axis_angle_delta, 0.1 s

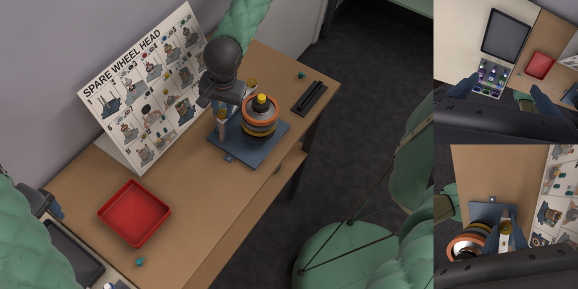R 610 64 1008, 0 0 -100, 99 14 0, 27. L 709 593 1186, 0 0 -100, 0 -100 0, 110. Camera 298 659 1903, 26 -47 -84, -88 -47 -1

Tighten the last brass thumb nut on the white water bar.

right position: 0.0 0.1 0.0; rotation: 0.00 0.00 -1.00 26.5; gripper: 0.0
left position: 0.0 0.0 0.0
